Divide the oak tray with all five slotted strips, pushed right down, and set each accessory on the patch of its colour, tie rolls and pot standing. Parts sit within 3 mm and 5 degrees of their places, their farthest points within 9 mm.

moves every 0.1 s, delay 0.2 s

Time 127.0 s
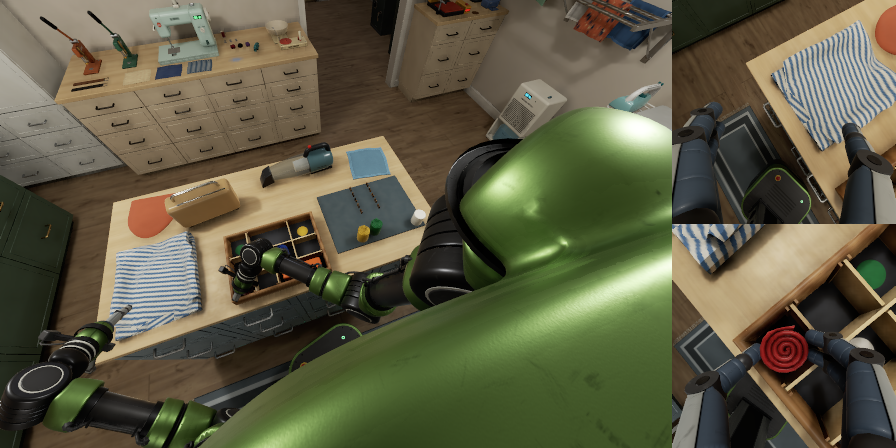C560 R416712313461591511526499597045t500470645i512531647m488532647e521651288 L351669266452586515528499596126t500575645i512426647m488426647e450654217 E466560

Rt500505499i500495499m500495499
R500500499t500499500i500499500m500499500
Rt500499500i500502500m500502500
R500498499t500498500i500503500m500503500
R501492499t500497500i500504500m500504500
R502482500t500491500i500507500m500508500
R506470503500502500500t500484500i500514500m500515500
R514461508500505499500t500484500i500514500
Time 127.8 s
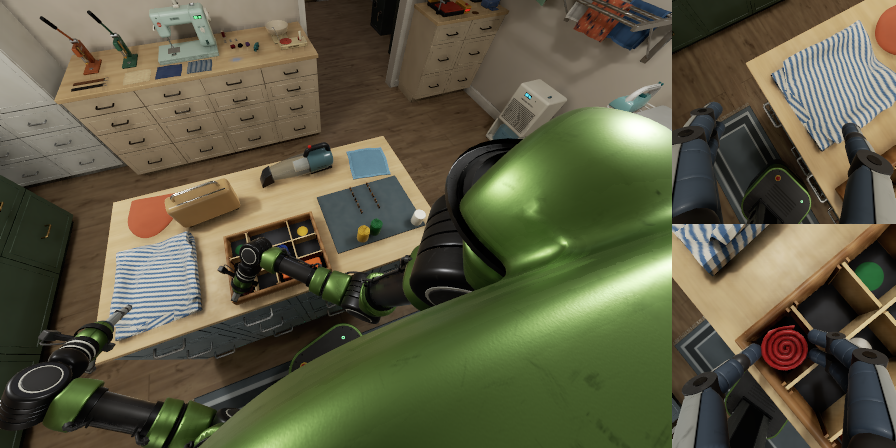C560 R416710313461591511526499597052t500466645i512535647m488536647e521651288 L351669266452586515528499596126t500575645i512426647m488426647e450654217 E466560

R529463516500510498500
R544471524499514496500
R555482528498517495500
R560489529498520494500
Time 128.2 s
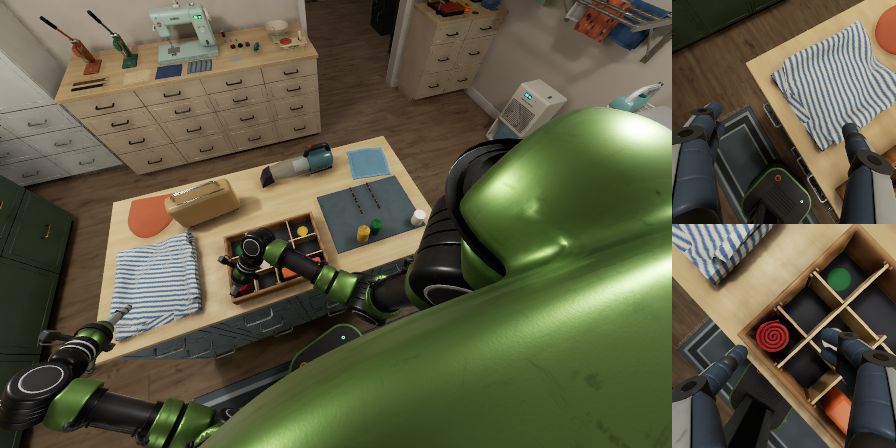C560 R422697317463592514534499594082t500450645i512549647m488549647e525652287 L351669266452586515528499596126t500575645i512426647m488426647e450654217 E466560

R561495528498522494500
R562498528498523495500
R562500528498524495500
R562501528498526495500
